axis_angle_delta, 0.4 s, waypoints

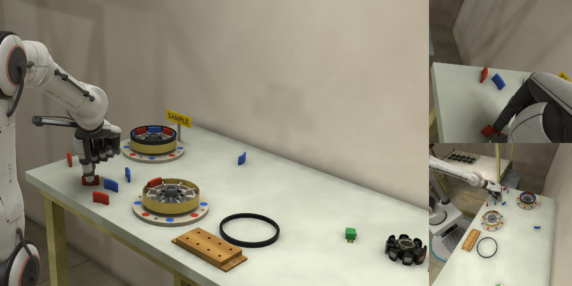R 342 481 883, 3 6 -100, 41 91 7, 0, tips 21 54 176, 23 79 178, 9 62 105, -14 57 93, -30 56 84. Base. Camera 12 -907 1544, 41 83 -37, 90 -43 4

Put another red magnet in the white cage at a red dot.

position: 0.1 0.0 0.1; rotation: 0.93 0.10 -0.35 0.1; thumb: 0.1 1.2 -0.4; index: 0.2 -1.2 -0.4; middle: 0.0 0.0 -0.6; ring: 0.0 0.0 -0.4; little: 0.1 0.0 -0.4
base: 0.0 0.0 0.0
